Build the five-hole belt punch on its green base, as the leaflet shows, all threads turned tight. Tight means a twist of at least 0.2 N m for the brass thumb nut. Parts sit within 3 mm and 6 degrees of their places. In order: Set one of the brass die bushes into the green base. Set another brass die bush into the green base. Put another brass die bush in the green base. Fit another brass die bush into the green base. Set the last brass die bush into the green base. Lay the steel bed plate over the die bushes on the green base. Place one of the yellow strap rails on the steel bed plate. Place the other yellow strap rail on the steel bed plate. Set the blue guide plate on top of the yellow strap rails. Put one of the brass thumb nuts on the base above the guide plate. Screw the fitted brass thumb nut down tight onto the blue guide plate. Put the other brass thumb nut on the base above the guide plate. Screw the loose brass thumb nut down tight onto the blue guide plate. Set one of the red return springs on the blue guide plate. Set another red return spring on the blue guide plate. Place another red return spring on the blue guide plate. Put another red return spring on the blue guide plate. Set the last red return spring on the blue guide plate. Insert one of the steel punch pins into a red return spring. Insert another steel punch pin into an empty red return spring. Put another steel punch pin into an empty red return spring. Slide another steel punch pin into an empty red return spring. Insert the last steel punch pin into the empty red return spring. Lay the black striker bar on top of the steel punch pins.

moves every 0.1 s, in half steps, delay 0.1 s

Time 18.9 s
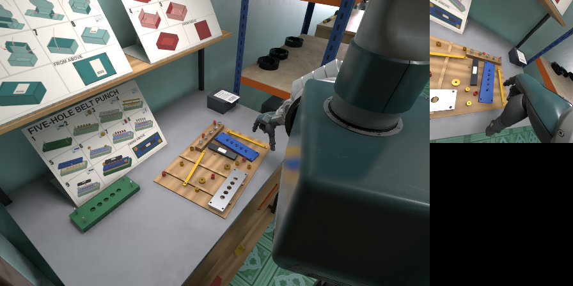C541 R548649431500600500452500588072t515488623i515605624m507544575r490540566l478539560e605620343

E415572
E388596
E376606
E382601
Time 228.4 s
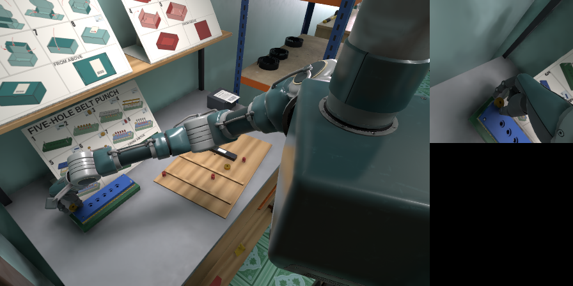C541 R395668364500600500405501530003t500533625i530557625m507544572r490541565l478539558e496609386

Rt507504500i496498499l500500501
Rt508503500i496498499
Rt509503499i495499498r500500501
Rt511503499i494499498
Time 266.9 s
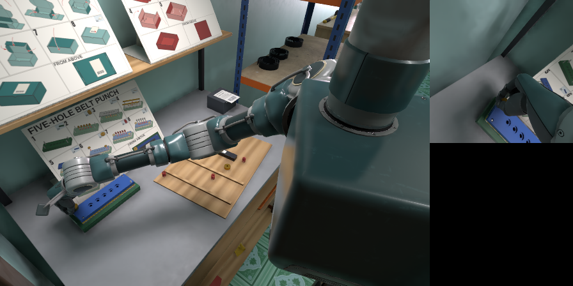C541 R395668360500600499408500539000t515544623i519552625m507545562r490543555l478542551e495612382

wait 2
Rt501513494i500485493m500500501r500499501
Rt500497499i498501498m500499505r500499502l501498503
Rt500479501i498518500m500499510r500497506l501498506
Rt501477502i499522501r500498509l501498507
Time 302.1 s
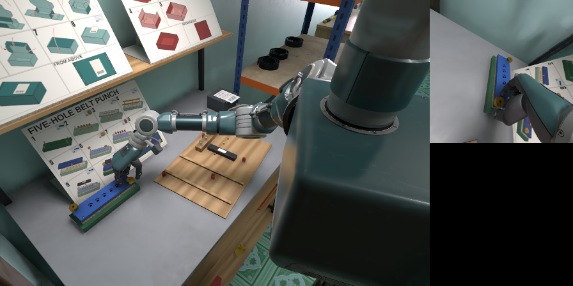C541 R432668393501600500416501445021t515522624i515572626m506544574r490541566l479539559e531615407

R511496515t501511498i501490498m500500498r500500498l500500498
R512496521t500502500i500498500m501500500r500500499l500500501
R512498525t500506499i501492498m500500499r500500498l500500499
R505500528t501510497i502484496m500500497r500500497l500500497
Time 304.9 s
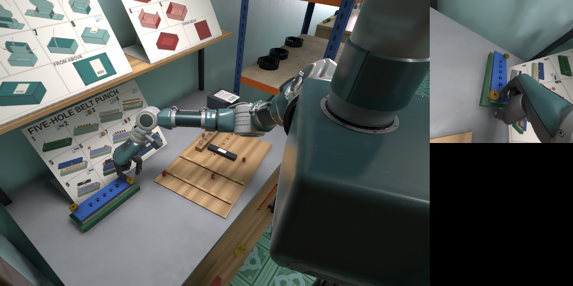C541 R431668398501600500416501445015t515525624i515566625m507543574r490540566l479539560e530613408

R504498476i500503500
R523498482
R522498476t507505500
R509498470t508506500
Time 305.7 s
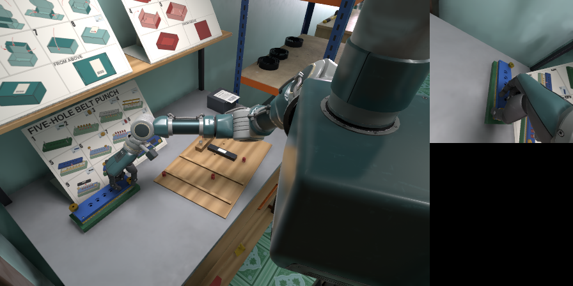C541 R430668386501600500416501445016t519526624i515569625m507544574r490540566l479539560e529616405

R553500547t497498500
R532498542t496496501
R497498518
R479498512i500498500
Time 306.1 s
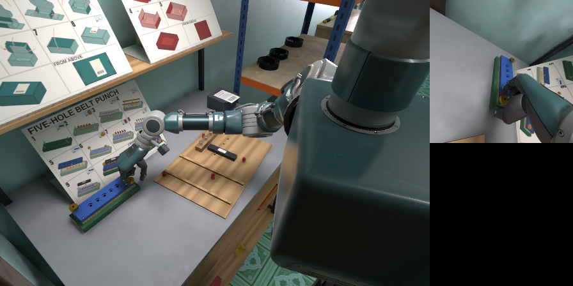C541 R437668392501600500416501445017t516525624i515571625m507544574r490540566l479539560e536614408

R481498521i499497500
R494500525
R506498526
R503498524i500494499
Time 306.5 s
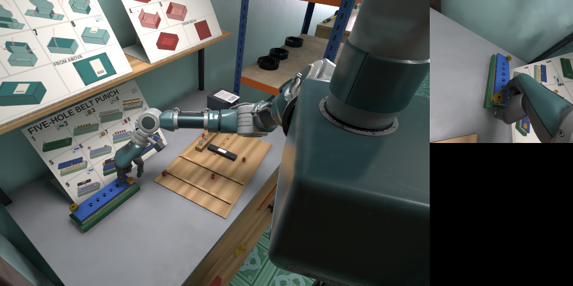C541 R433668396501600500417501445020t515524625i514574626m507544574r490540566l479539560e533614408

R491500516i501491499
R468500483i501490499
R452498450i500498500
R472496453i500502500
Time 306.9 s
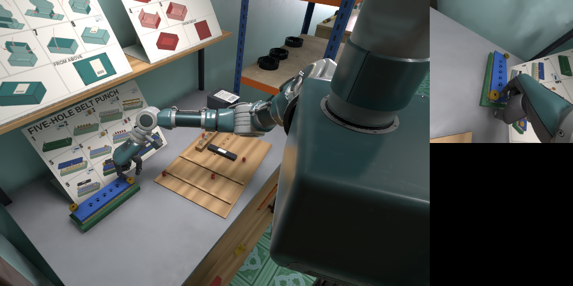C541 R430668397501600500416501445016t515524625i515566625m507543574r490540566l479539560e530613408

R504498476i500503500
R523500482t503505499
R520498475t506505499
R509498470t509505499
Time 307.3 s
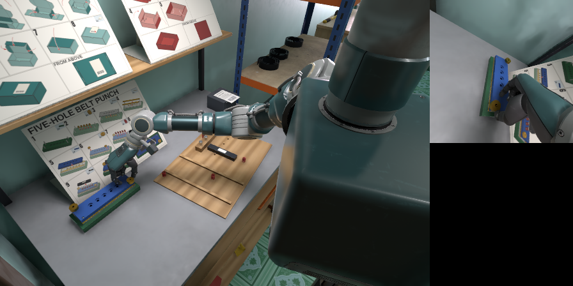C541 R429668392501600501416501445020t508521624i515569625m507544574r490540566l479539560e528614406

R500498466t511507499
R501498464t513511499
R512498469t514515499
R534498500t513518498
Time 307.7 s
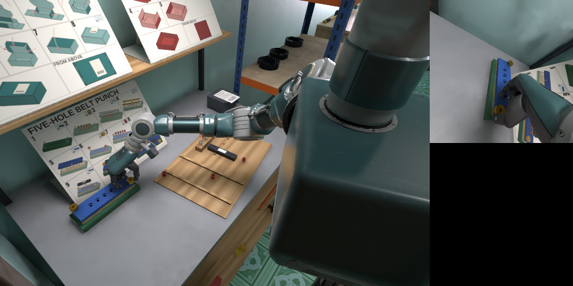C541 R430668387501600500416501445023t516518625i515569625m507544574r490540566l479539560e529615405

R551500545t501505500
R532500545t495497501
R499500519t494495501
R486498502
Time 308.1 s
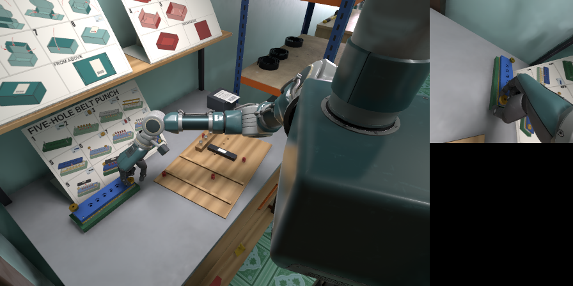C541 R437668392501600500417501445015t518527624i516571626m507544574r490540566l479539560e536614408

Rt498498500
hold
Ri499499500
R499498502i499498500
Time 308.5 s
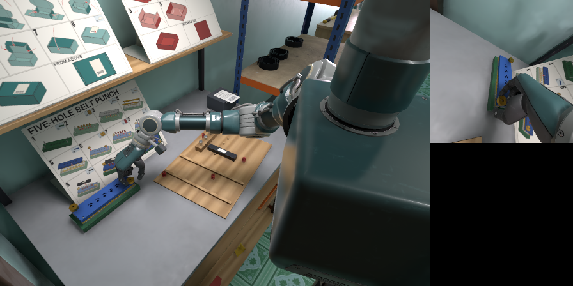C541 R435668393501600500416501445018t515525624i515571626m507544574r490540566l479539560e534614408

R494500508
R491500513i499496499
R489500502i500495499
R488502486i500494499
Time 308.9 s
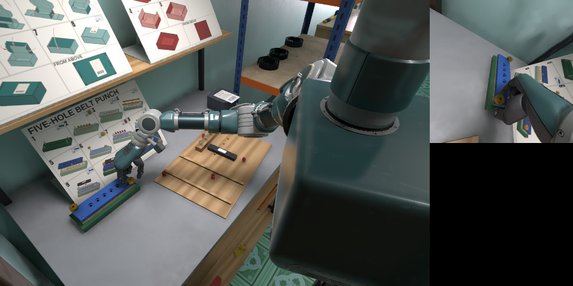C541 R434668394501600500416501445018t515525624i515573626m507544574r490540566l479539560e533614408

R493502483
Ri500498500
Ri500501500
R502498497t500501500i500498500
Rt500504500i500496500
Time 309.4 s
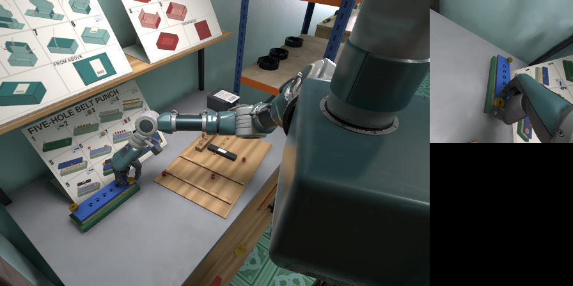C541 R432668393501600500416501445016t515525624i515568625m507543574r490540566l479539560e531615407

hold
Rt500501500i501495500
Rt500499500i501495500
Rt500506499i501494499
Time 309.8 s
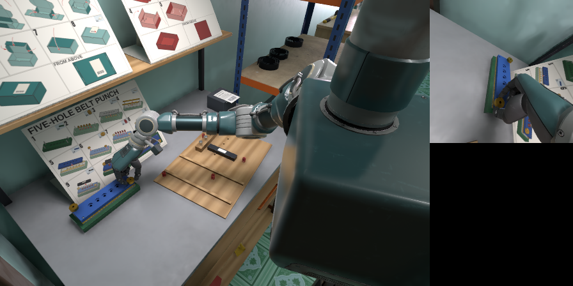C541 R432668392501600500416501445013t515526624i515564626m507543574r490540566l479539560e531615407

Rt501517496i502486495m500500497r500500498l500500498
Rt502520494i502484494r500500497
Rt502521494i503483494m500500497r500500497l501500497
Rt502521494i503482494m500500497r500500497
Rm500500497r500500497l501501498
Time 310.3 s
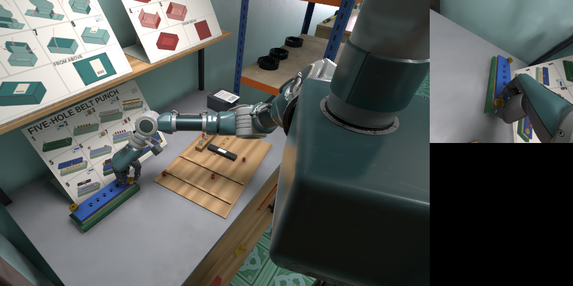C541 R432668392501600500416501445010t515528624i515562625m507544572r490540564l479540558e531615407

Rm500500497r500500497l500500498
Rt501517495i502485495m500500497r500500497l500500498
Rt501515496i502486496m500500497l500500498
Rm500500497r500501497l500501498
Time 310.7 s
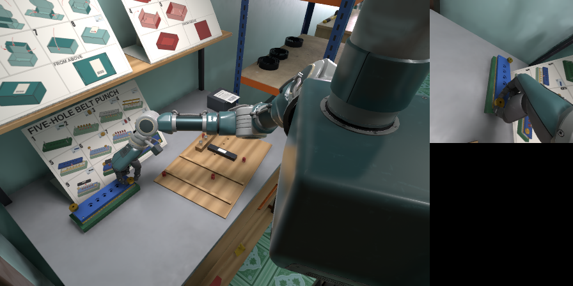C541 R432668392501600500416501445010t516528624i515562625m507544568r490540560l479540555e531615407

R500498497500504500500m500500497l500501498
R500498497500516500500l500501498
R501498498500530500500t501518495i503485494m500501498r500501499l500501498
R501498498502538501500t501521493i503482493
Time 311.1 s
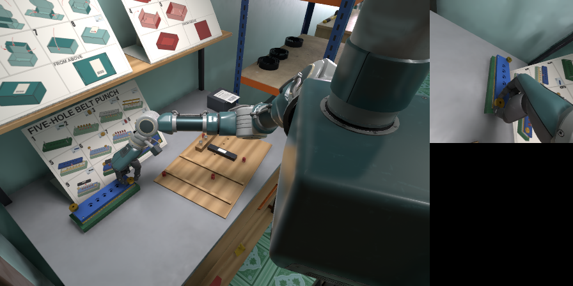C541 R432668392501600500415501447010t516528624i515562626m507544564r490541557l478541552e532615407

R500498500502540501500t502516495i502487495r499502499
R500498500500538500500
R499498502500538500500t504518494i502484494
R500498503502540501500t505522493i502481493r500501500
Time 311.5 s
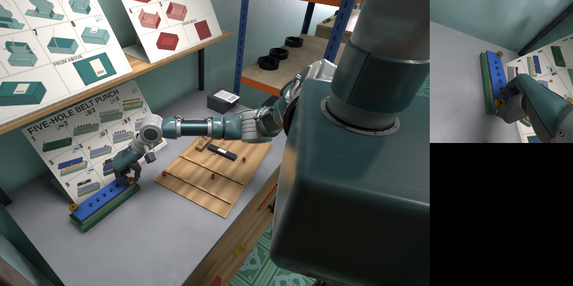C541 R432668392501600500403501475009t513529624i516561625m507545563r490542556l478542551e536618405

R500498503502538501500t507525491i503479491
R500498503502530501500t507528490i504476490
R501498506502520501500t508530488i505473488
R502498504501514498500t508531487i504472487
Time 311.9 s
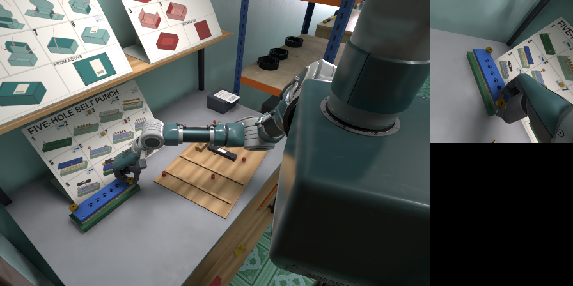C541 R432668391501600500400501500008t513530624i517560625m507545563r490543556l478542551e537622401

R500498503501514498500
R501498506503514500500
R501498506502514501500
R501498506500514500500
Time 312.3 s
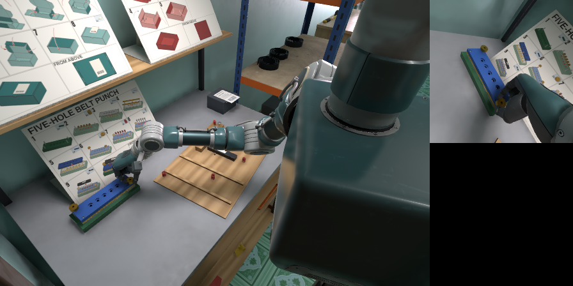C541 R432668391501600500400501509007t513530624i517560625m507545563r490543556l478542551e537623399

R501498506501514498500
R501498498502496501500t509531487i504473487
R501498498502490501500
hold
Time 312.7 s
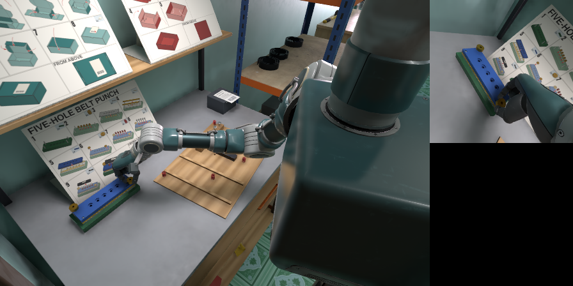C541 R431668391500600500401500514007t513530624i517560625m507545563r490543556l478542551e537624397

hold
hold
R502498501500514500500
R502498501500528500500
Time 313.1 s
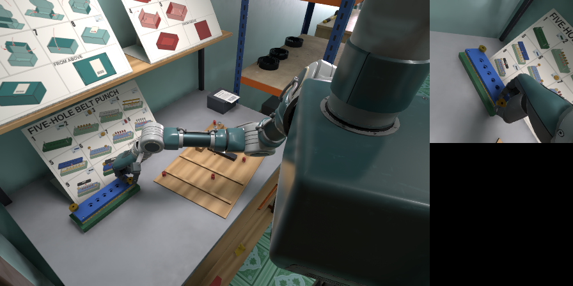C541 R431668391500600500401500513007t514530624i516560625m507545563r490543556l478542551e537624398

R503498502501534498500t510531487
R503498502503532500500
R507500507503522500500t497517492i505475488
Rt496511495
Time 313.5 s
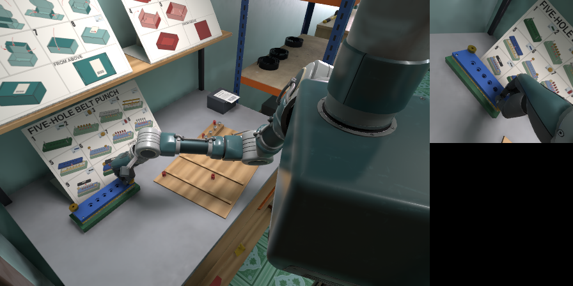C541 R430668391499600500406499534000t524550617i517553623m507545563r490543556l478542551e536627392

hold
Rt496513494i505475487
Ri505474486
Rt496513494
R501498498500500500500t496514493i506473485
hold
